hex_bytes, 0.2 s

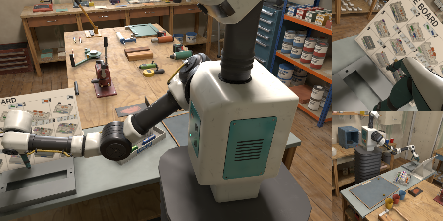R -527 687 770, 4 100 -5, -58 6 81, 93, tips 15 -7 124, 23 98 127, 6 103 125, -10 40 66, -21 39 59. Base. Camera 812, 0 53 85, 100 1 0

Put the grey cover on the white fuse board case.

78A7F080283981F9B51F48008008008008008008007EE7FA800800800800800800800800800
